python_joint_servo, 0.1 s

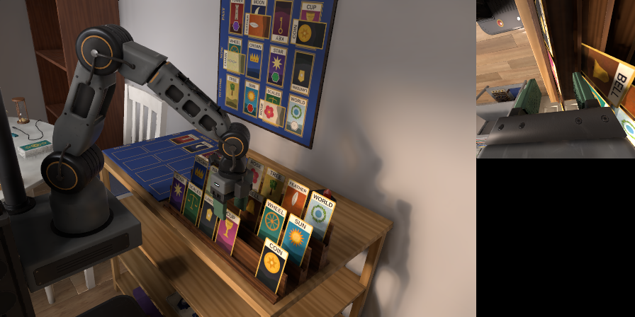R joints 47 15 114 0 51 43, 334 -294 139, 0 0 -100, 100 0 0, 57. Torso joints 432. Base. Camera -162 -832 635, 62 65 -44, 75 -66 6
arm.servo_j([0.822, 0.262, 1.985, 0.001, 0.894, 0.751])
arm.gripper.move(0.057)
torso.move(0.432)
base.move(0.000, 0.000, 0.000)

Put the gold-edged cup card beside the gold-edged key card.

arm.servo_j([0.828, 0.300, 2.020, 0.001, 0.821, 0.745])
arm.gripper.move(0.017)
base.move(0.000, 0.000, -0.001)
